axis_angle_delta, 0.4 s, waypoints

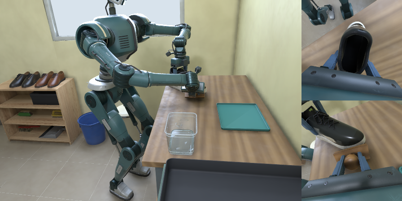R 503 3 47, -18 77 -61, 98 20 -3, 36. L 369 140 75, -1 0 -100, 40 91 0, 69. Base. Camera 853 -1054 517, -46 78 -42, 87 48 -7

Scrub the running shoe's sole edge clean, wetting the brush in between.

right position: 1.8 0.9 0.2; rotation: 0.31 0.08 0.95 1.6; gripper: 0.0
left position: -0.1 0.2 -0.1; rotation: 0.06 -0.03 -1.00 2.5; gripper: 6.1
base: 0.0 0.0 0.0
